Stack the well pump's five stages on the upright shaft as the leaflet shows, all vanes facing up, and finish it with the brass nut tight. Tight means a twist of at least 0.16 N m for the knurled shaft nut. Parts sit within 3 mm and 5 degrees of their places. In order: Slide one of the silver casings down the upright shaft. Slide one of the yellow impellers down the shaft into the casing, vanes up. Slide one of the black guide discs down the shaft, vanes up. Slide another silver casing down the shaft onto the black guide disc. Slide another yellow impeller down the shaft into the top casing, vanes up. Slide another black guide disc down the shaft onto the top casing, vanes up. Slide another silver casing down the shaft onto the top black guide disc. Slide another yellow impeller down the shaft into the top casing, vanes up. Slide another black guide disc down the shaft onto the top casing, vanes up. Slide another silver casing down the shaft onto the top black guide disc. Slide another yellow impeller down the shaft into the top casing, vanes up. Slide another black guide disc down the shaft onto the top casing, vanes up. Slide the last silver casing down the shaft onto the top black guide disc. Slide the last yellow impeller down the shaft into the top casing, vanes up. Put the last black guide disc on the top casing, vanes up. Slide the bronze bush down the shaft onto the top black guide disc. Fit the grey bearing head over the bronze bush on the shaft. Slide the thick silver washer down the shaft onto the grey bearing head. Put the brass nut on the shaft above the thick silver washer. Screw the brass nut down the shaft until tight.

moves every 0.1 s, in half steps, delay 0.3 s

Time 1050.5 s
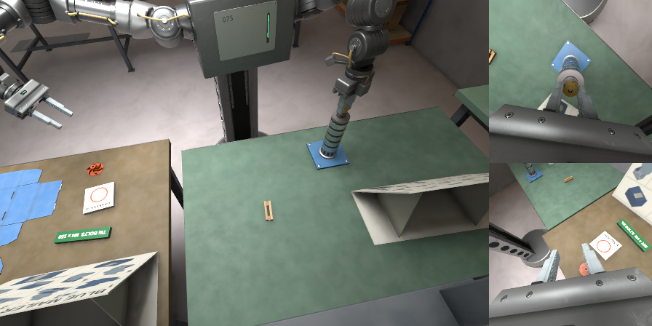C555 R353628390569571484477500403044e338569457 L571640402500600500582500557027e607543446

hold
L500500500500492500500
L500500500500454500500e497498501
L500500500500412500500
L502498501500386500500
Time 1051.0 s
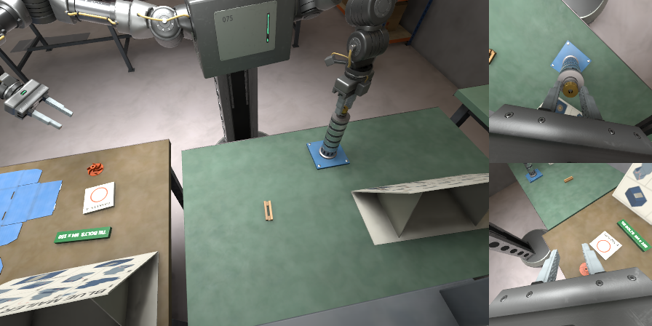C555 R353628390569571484477500403044e338569457 L570640402500600500581500559036e607544446

L502500501500378500500
L503500499500378500500e507510497
L500502500500378500500
L500500500500380500500
L500500500500380500500e506508499
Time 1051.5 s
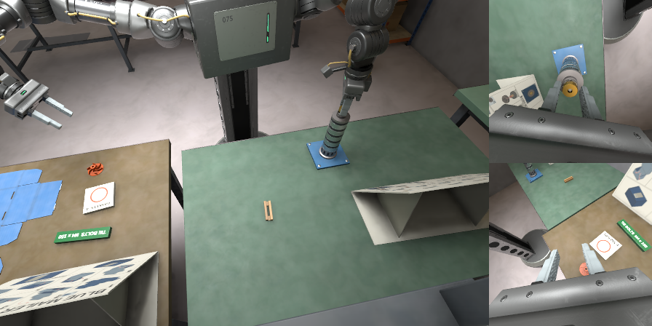C555 R353628390569571484477500403044e338569457 L571640402500600500504500600036e608546446

L500500500500380500500
L500500500500380500500
L500500500500382500500
L502500501500380500500e506508499
L500500500500378500500
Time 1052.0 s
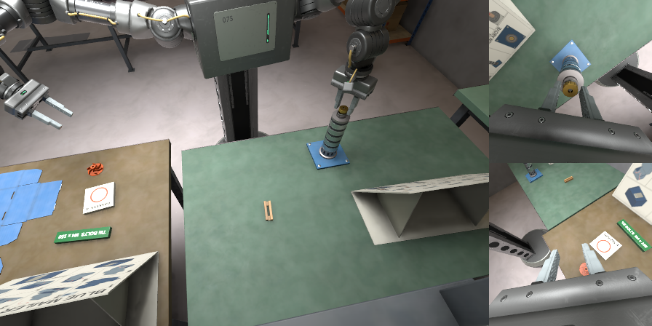C555 R353628390569571484477500403044e338569457 L570640402500600500416500554036e610548445

L500500500500380500500
L500500500500380500500
L500500500500380500500e504506498
L502500501500378500500
L500500500500380500500
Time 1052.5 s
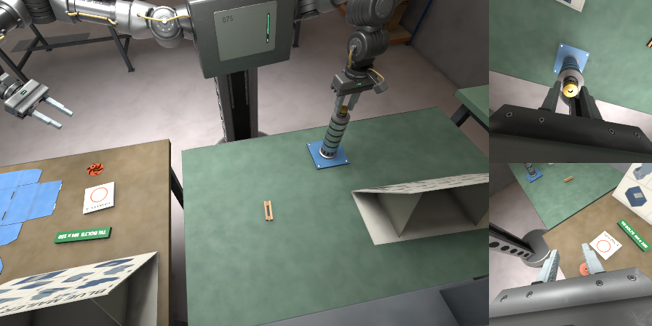C555 R353628390569571484477500403044e338569457 L571640402500600500411500455036e612551444

L499500502500380500500
L500500500500380500500e494494501
L500500500500380500500e491484504
L500500500500378500500
L499500502500380500500e501504498
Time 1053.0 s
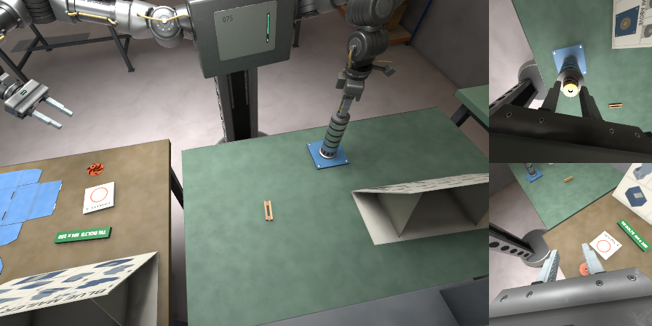C555 R353628390569571484477500403044e338569457 L571640402500600500493500400036e613553444

L502500501500378500500
L503500499500378500500
L500500500500380500500e496492502
L500500500499380502500e493486503
L499498502500388500500
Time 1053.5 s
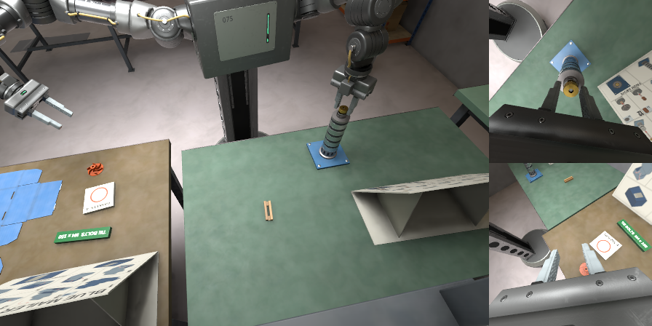C555 R353628390569571484477500403044e338569457 L571640402501600500583499444036e613553444

L499500502500426500500
hold
hold
hold
L500498500
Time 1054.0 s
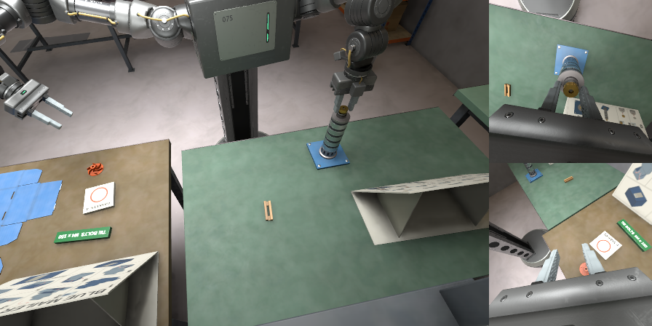C555 R353628390569571484477500403044e338569457 L570640402501600500599499515036e612552444

L500498500500500500464
hold
hold
hold
hold
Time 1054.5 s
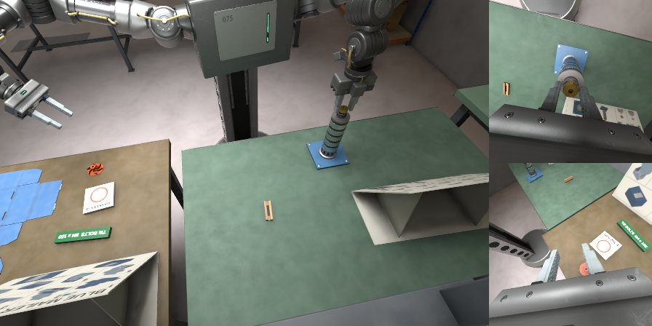C555 R353628390569571484477500403044e338569457 L571640402501600500599499515035e612552444

hold
L500500500499526502500
L500500500500570500500e497492505
L500500500500604500500
L500500500502616501500e493488503
L500500500502620501500
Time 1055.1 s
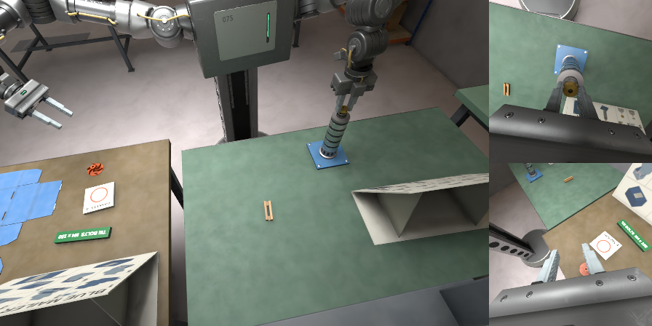C555 R353628390569571484477500403044e338569457 L571640402500600500600500504027e612552444

L500500500500622500500
L500500500500620500500e493488503
L500500500500622500500
L500500500500620500500
L500500500500620500500e491488504
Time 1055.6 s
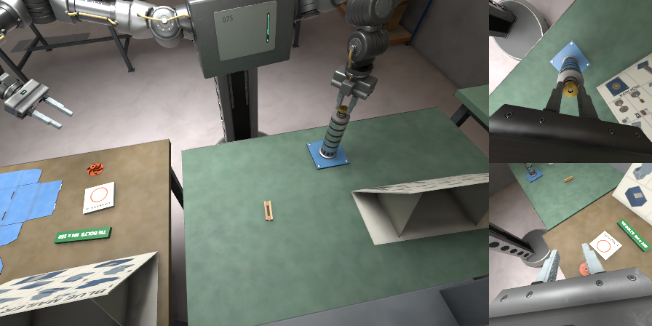C555 R353628390569571484477500403044e338569457 L571640402500600500556500417027e611549445

L499500502500620500500
L499500502500620500500
L499500502500620500500e492490502
L499500502500620500500
L499500502500622500500
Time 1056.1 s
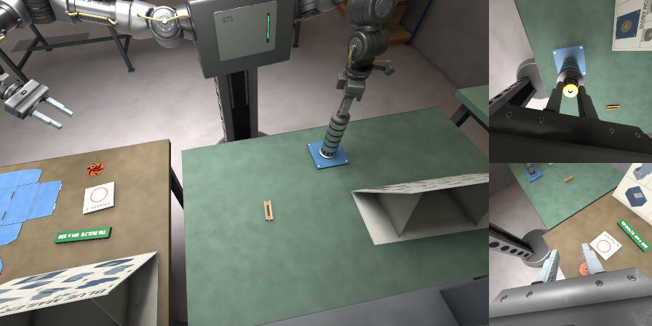C555 R353628390569571484477500403044e338569457 L571640402500600500457500410027e609546446

L499500502500622500500e490488501
L499500502500620500500e498500499
L499500502500620500500
L499500502500622500500
L499500502500622500500
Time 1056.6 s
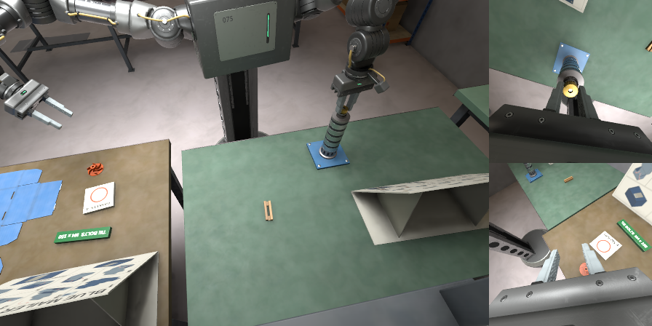C555 R353628390569571484477500403044e338569457 L571640402500600500400500491027e607544446

L500500500500620500500
L500500500500618500500e505508496
L500500500500620500500
L500500500500620500500
L500500500500622500500
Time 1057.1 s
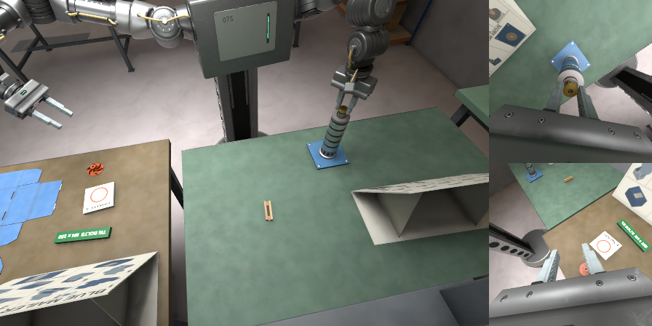C555 R353628390569571484477500403044e338569457 L571640402500600500442500581027e608545446

L500500500500620500500
L500500500500620500500e492488505
L500500500500620500500
L500500500500596500500
L500500500500552500500
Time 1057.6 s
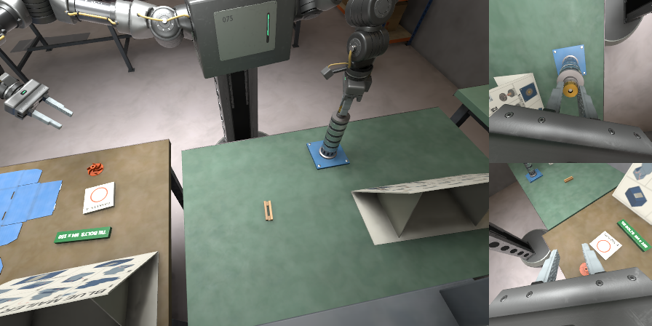C555 R353628390569571484477500403044e338569457 L571640402500600500540500591027e607544446

hold
hold
hold
L500500500500500500510
L500500500500500500509
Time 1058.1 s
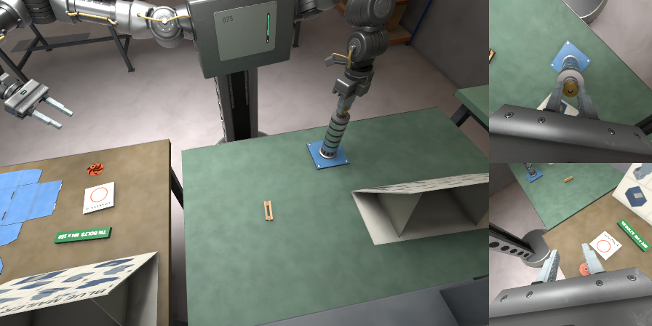C555 R353628390569571484477500403044e338569457 L571640402500600500582500558027e606543446

hold
hold
L500500500500476500500
L500500500500432500500e504504500
L502500501500394500500
L502500501500380500500
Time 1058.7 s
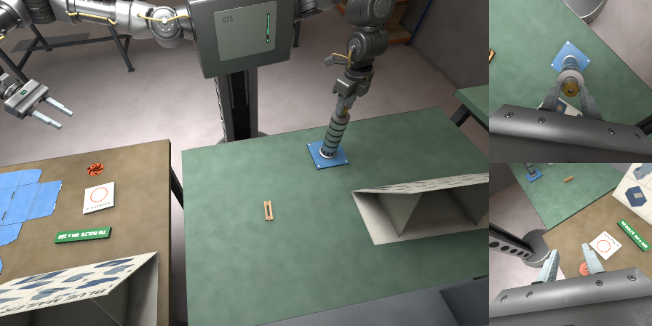C555 R353628390569571484477500403044e338569457 L571640402500600500579500561036e606543446

L500500500500380500500e508508498
L500500500498380499500
L500500500498380499500
L500500500500380500500
L502500501500380500500e507508500
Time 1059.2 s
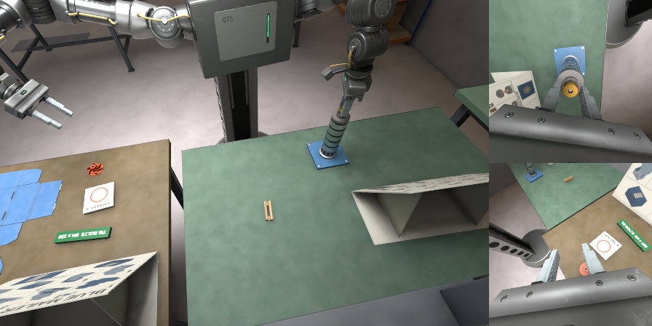C555 R353628390569571484477500403044e338569457 L571640402500600500494500600036e608545446

L500500500500380500500
L502500501500380500500
L500500500500380500500e508510498
L500500500498380499500
L500500500498380499500
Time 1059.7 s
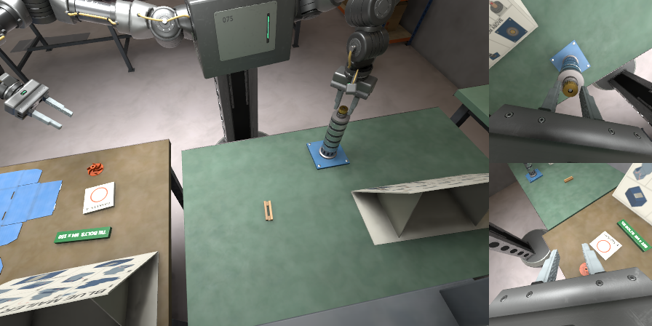C555 R353628390569571484477500403044e338569457 L571640402500600500411500545036e610548445

L500500500500380500500e506510499
L500500500500378500500
L500500500500380500500
L499500502500382500500e506506499
L502502501500380500500
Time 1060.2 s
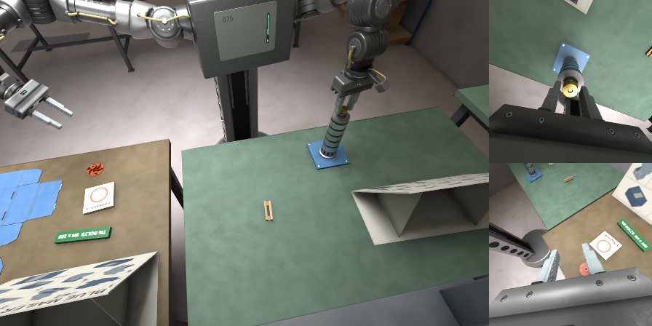C555 R353628390569571484477500403044e338569457 L571640402500600500416500446036e611550444

L500500500500380500500
L500500500500378500500
L500500500500380500500e501496503
L500500500500380500500e494484506
L499500502500380500500
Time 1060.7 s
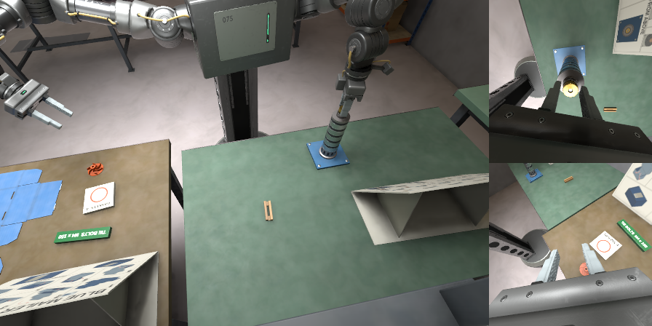C555 R353628390569571484477500403044e338569457 L571640402500600500504500400036e613553444

L499500502500380500500e503502499
L502500501500380500500
L503500499500380500500
L500500500500380500500e506510499
L500500500500406500500
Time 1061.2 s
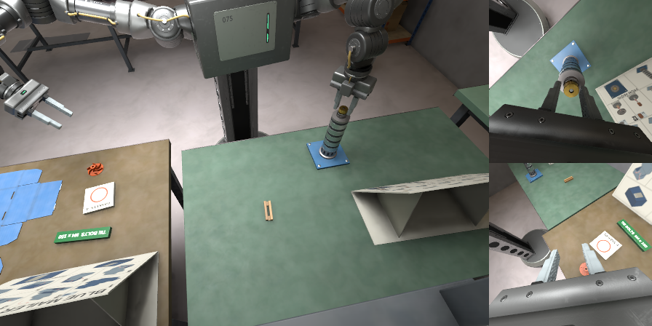C555 R353628390569571484477500403044e338569457 L570640402500600500588500452036e612552444

L500500500500448500500
hold
hold
hold
L500500500500500500464
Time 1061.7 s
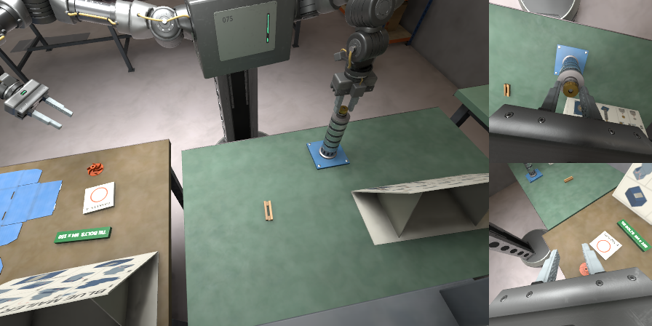C555 R353628390569571484477500403044e338569457 L570640402500600500599500514036e613554443

hold
hold
hold
hold
hold
L499500502500524500500
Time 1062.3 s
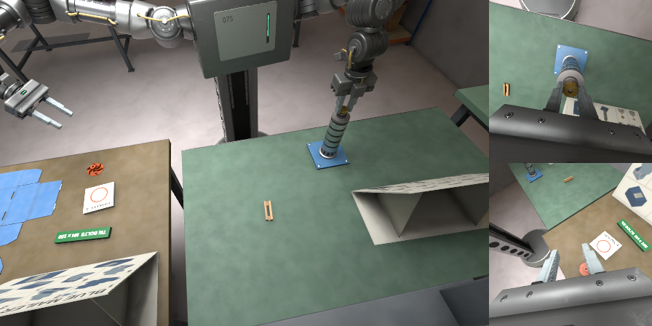C555 R353628390569571484477500403044e338569457 L571640402500600500599500514027e613554443

L499500502500568500500
L499500502500604500500e497488505
L499500502500620500500
L500500500500620500500
L500500500500620500500e495488504
L500500500500620500500
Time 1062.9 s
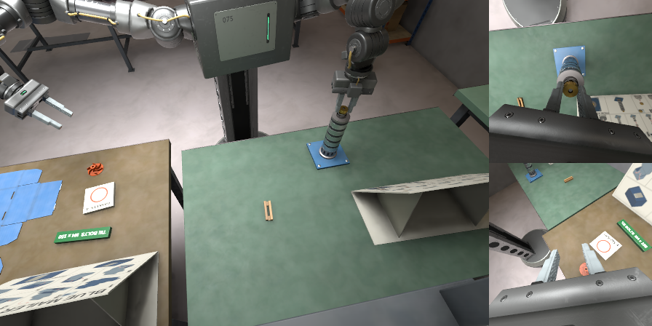C555 R353628390569571484477500403044e338569457 L571640402500600500594500466027e612553444

L500500500500622500500
L500500500500620500500e495488504
L500500500500620500500
L500500500500620500500
L500500500500618500500e493490503
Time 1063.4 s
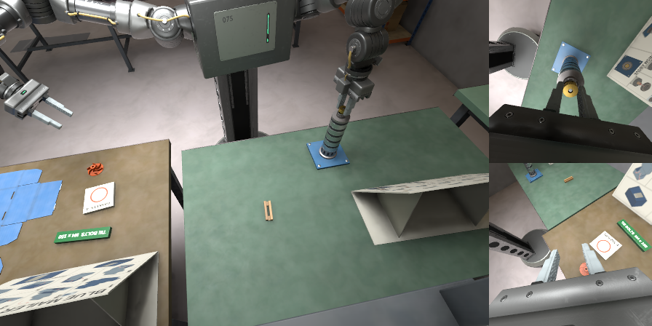C555 R353628390569571484477500403044e338569457 L571640402500600500518500402027e611550444

L500500500500620500500
L500500500500620500500
L500500500500620500500e492488502
L500500500500620500500
L500500500500620500500
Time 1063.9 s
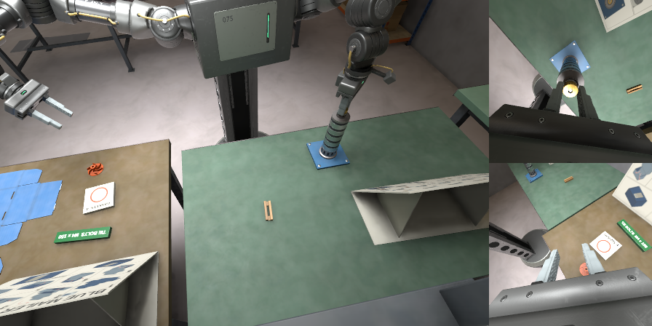C555 R353628390569571484477500403044e338569457 L571640402500600500425500434027e610548445

L500500500500620500500e492490502
L500500500500620500500
L500500500500620500500
L500500500500620500500e498500499
L500500500500620500500
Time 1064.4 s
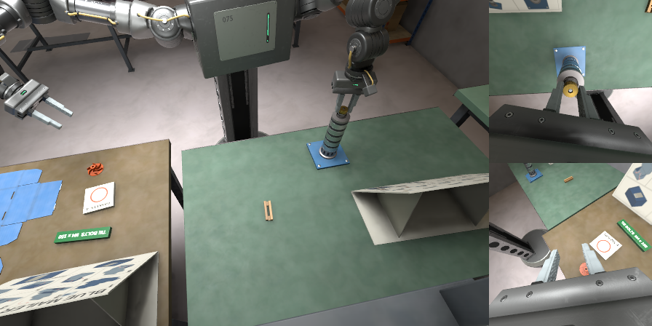C555 R353628390569571484477500403044e338569457 L571640402500600500405500532027e608545446

L500500500500620500500
L500500500498620499500
L500500500500620500500
L500500500500620500500e507510497
L500500500500620500500
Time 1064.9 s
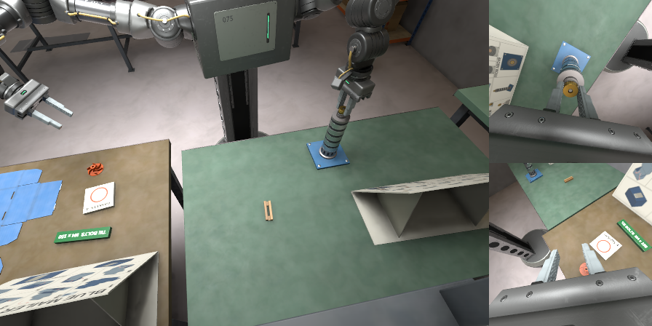C555 R353628390569571484477500403044e338569457 L571640402500600500479500598027e607544446

L500500500500620500500
L499500502500596500500
L499500502500552500500
hold
hold
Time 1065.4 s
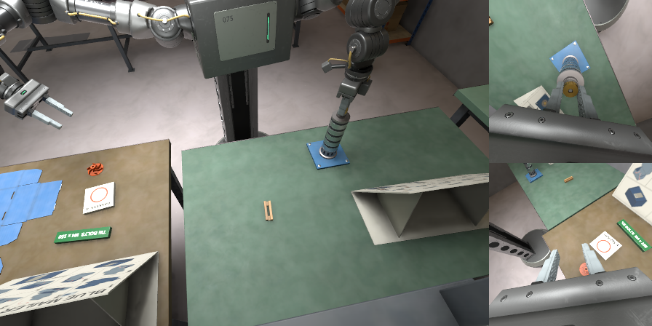C555 R353628390569571484477500403044e338569457 L571640402500600500573500569027e608545446

hold
L499500502500500500510
L499500502500500500509
hold
hold
L500500500500474500500
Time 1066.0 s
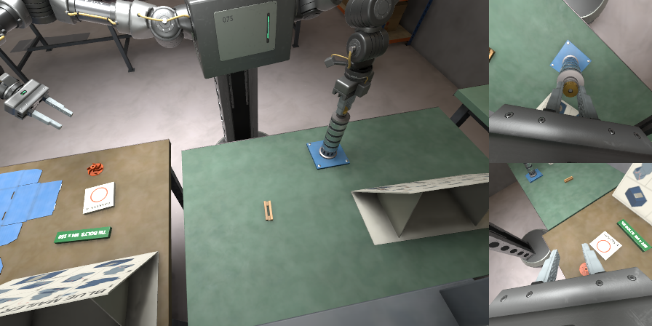C555 R353628390569571484477500403044e338569457 L571641402500600500581500558031e608545446

L503500499500430500500
L503500499500396500500
L500500500500382500500e507508500
L500500500500380500500
L498500499500380500500
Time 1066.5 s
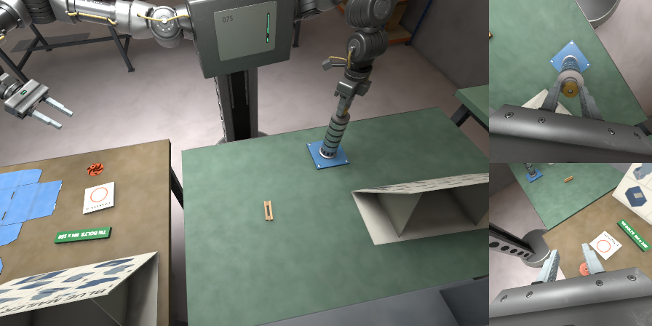C555 R353628390569571484477500403044e338569457 L571640402500600500552500585036e609546445

L500500500498380499500
L502500501498380499500e506506499
L502500501500378500500
L500500500500378500500
L500500500500380500500
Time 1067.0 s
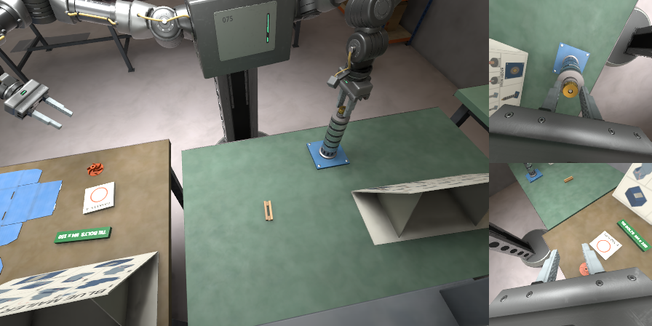C555 R353628390569571484477500403044e338569457 L571641402500600500454500589036e610549445

L500500500500380500500e504506500
L500500500500380500500
L499500502500382500500
L499500502500380500500
L502500501500378500500e506508499
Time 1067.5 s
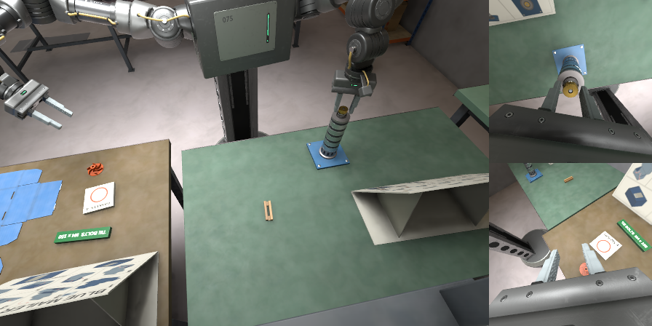C555 R353628390569571484477500403044e338569457 L571641402500600500400500505036e611551444

L501500498500380500500
L500500500498382499500e499496502
L499500502500380500500e493488503
L500498500500380500500
L500498500500380500500
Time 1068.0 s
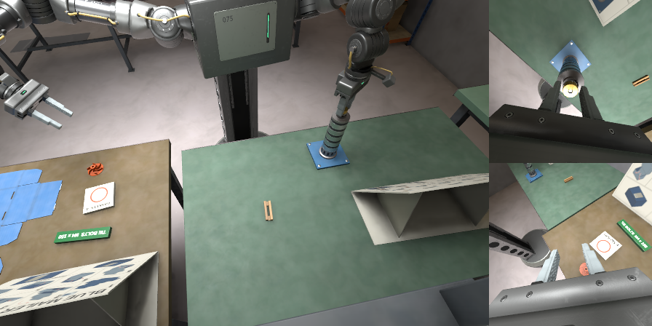C555 R353628390569571484477500403044e338569457 L571641402500600500445500416036e613553444

L502502501500380500500e504508498
L502502501500380500500
L500500500500378500500e496492502
L500498500500380500500e493488503
L500498500500380500500
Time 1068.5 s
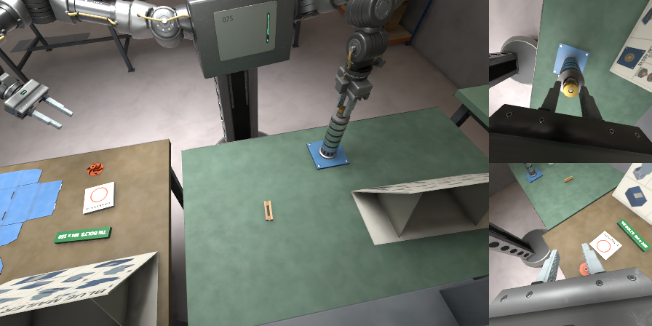C555 R353628390569571484477500403044e338569457 L571641402500600500544500410036e613553444

L500500500500380500500e503504499
L500502500500380500500
L500500500500406500500
L500500500500448500500
hold
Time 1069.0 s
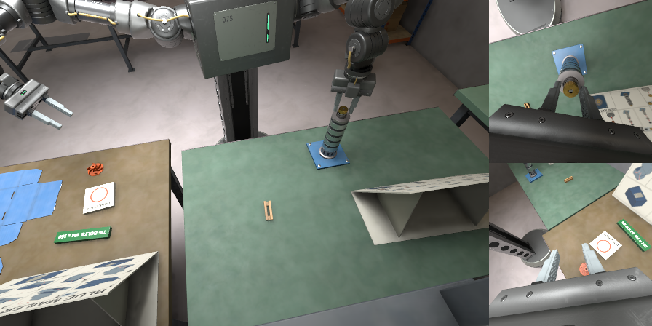C555 R353628390569571484477500403044e338569457 L571641402500600500600500493036e612553444

hold
hold
L502500501499500502464
hold
hold
hold
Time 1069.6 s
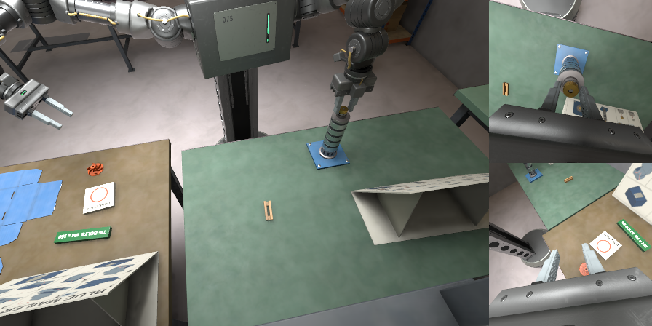C555 R353628390569571484477500403044e338569457 L571641402500600500599500515036e613554443

L500500500
hold
L500500500500526500500
L500500500500570500500e493490500
L500500500500606500500
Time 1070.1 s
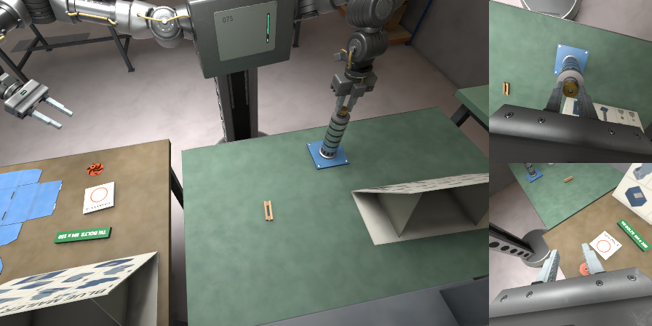C555 R353628390569571484477500403044e338569457 L571640402500600500599500516027e613554444

L500500500500616500500
L500500500501620498500e492488502
L500500500500622500500
L500500500500622500500
L500500500500620500500e492488502
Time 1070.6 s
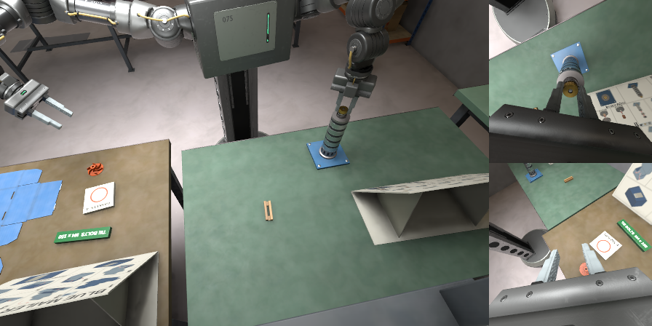C555 R353628390569571484477500403044e338569457 L571641402500600500579500439027e612552444

L500500500500620500500
L500500500500622500500
L500500500500620500500e493488503
L499500502500622500500
L499500502500620500500
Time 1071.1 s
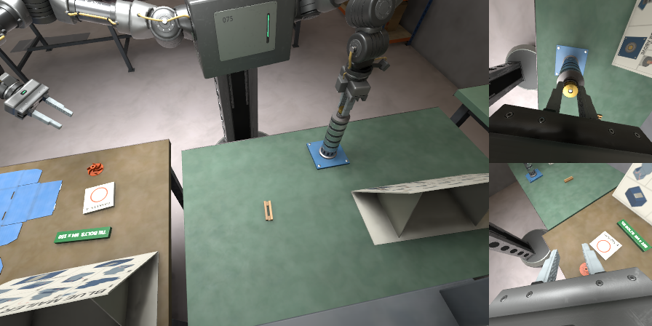C555 R353628390569571484477500403044e338569457 L571641402500600500488500401027e611549445

L499500502500620500500e493488503
L499500502500620500500
L499500502500620500500
L499500502500620500500e493488503
L499500502500620500500
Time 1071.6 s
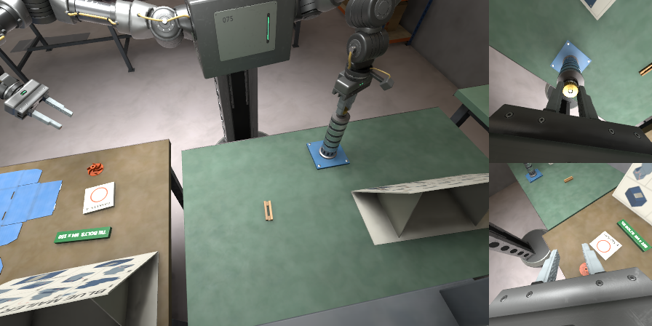C555 R353628390569571484477500403044e338569457 L571641402500600500408500460027e609546445

L499500502500620500500
L499500502500620500500e506508499
L500500500500622500500
L500500500500620500500
L500500500500620500500
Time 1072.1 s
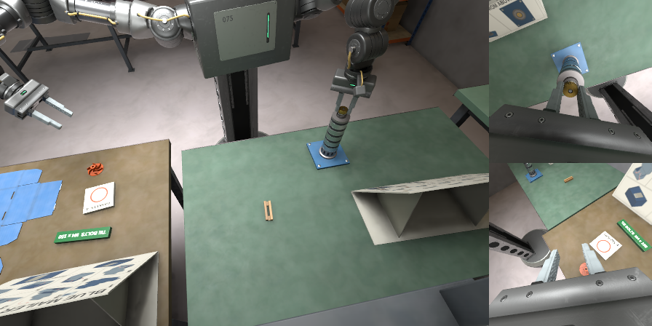C555 R353628390569571484477500403044e338569457 L571641402500600500419500559027e608545445

L500500500500620500500
L500500500500620500500e503504499
L500500500500620500500
L500500500500622500500
L500500500500620500500
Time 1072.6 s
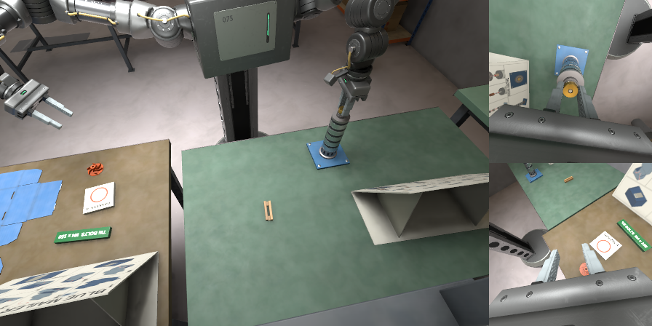C555 R353628390569571484477500403044e338569457 L571641402500600500510500600027e608545445

L500500500500594500500
L500500500500552500500
hold
hold
hold
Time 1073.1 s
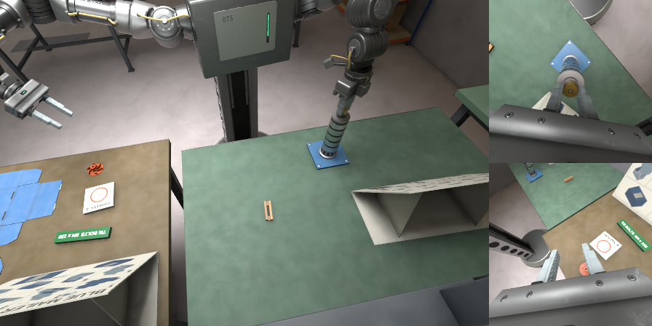C555 R353628390569571484477500403044e338569457 L571641402500600500581500559027e608545446

L500500500500500500510
L500500500500500500509
hold
hold
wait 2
L500500500500476500500
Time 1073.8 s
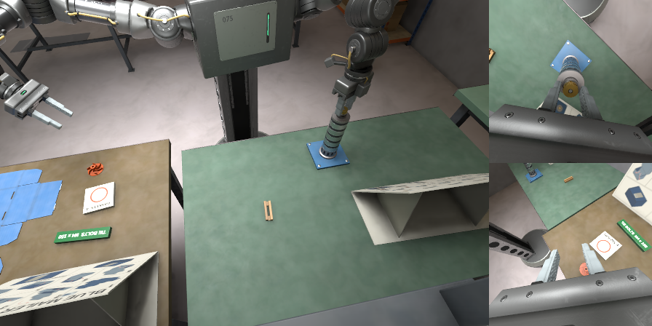C555 R353628390569571484477500403044e338569457 L571641402500600500582500558036e607545446

L500500500500434500500e500500500
L502500501500402500500
L502500501500388500500
L500500500500386500500
L500500500500384500500e506508499
L500500500500386500500
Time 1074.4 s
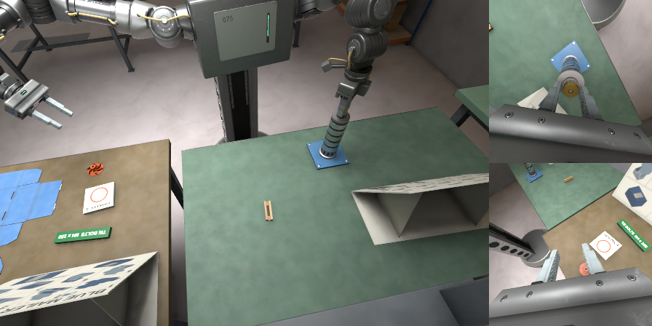C555 R353628390569571484477500403044e338569457 L571641402500600500547500589036e608546445

L500500500500386500500
L500500500500386500500
L502500501500386500500e506508499
L500500500500386500500
L499500502500386500500
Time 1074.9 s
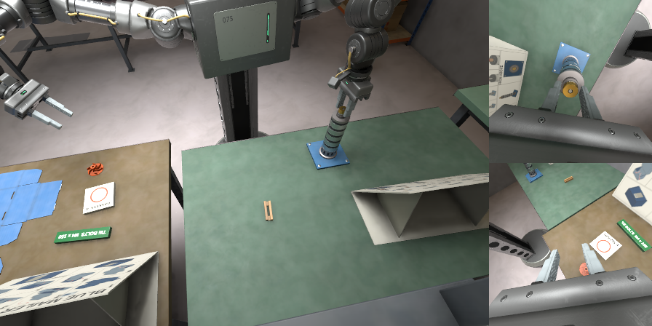C555 R353628390569571484477500403044e338569457 L571641402500600500451500587036e610549445

L499500502500388500500e506508499
L500500500500388500500
L502500501500386500500
L500500500500386500500
L500500500500388500500e502506497
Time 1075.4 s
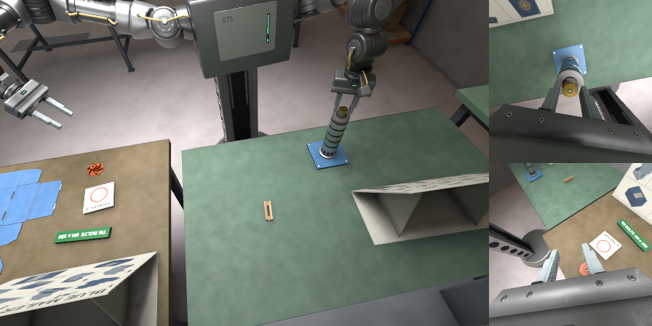C555 R353628390569571484477500403044e338569457 L570641402500600500400500508036e611551444

L500500500500386500500
L500500500500386500500
L500500500500386500500
L502500501500386500500e493490503
L502500501500386500500e491484504
